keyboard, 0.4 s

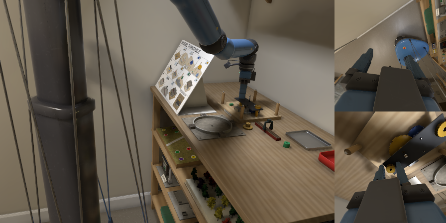R 372 438 1267, 0 100 0, -25 0 -97, 34. L -478 393 1318, 0 100 0, 92 0 -40, 94. Base. Camera 1367, 1 39 92, 100 -4 0

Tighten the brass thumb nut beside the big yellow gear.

R> s1 q47
